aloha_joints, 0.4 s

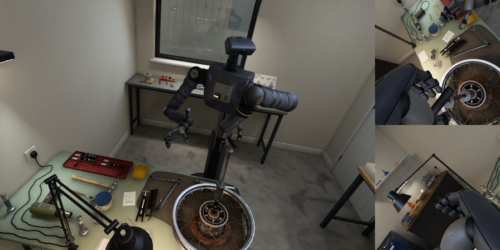R joints 26 23 -49 114 -32 -56 149, 597 -30 480, 71 70 -9, 70 -71 -2, 78, tips 15 0 124, 21 93 126, 4 93 125, -12 94 122, -28 95 107. L joints 111 33 -93 58 111 -93 -38, 612 243 638, -14 31 -94, -39 85 34, 35, tips 16 -21 124, 21 -71 125, 4 -71 125, -12 -72 122, -28 -74 109. Torso joints 923. Base. Camera 1362 394 1157, -75 -38 -54, -50 86 11
[1.940, 0.582, -1.624, 1.018, 1.943, -1.628, -0.657, 0.36, 0.016, -0.021, 0.124, 0.021, -0.071, 0.125, 0.004, -0.071, 0.125, -0.012, -0.072, 0.122, -0.028, -0.074, 0.109, 0.455, 0.397, -0.861, 1.982, -0.561, -0.969, 2.599, 0.81, 0.015, 0.000, 0.124, 0.021, 0.093, 0.126, 0.004, 0.093, 0.125, -0.012, 0.094, 0.122, -0.028, 0.095, 0.107, 0.923, 0.000, 0.000, 0.000]

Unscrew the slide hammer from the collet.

[1.922, 0.594, -1.620, 1.038, 1.937, -1.613, -0.668, 0.28, 0.015, -0.025, 0.124, 0.021, -0.068, 0.125, 0.004, -0.067, 0.125, -0.012, -0.067, 0.122, -0.027, -0.069, 0.109, 0.455, 0.398, -0.860, 1.981, -0.561, -0.968, 2.600, 0.81, 0.015, 0.000, 0.124, 0.021, 0.093, 0.125, 0.004, 0.093, 0.124, -0.013, 0.094, 0.121, -0.028, 0.095, 0.107, 0.923, 0.000, 0.000, 0.000]
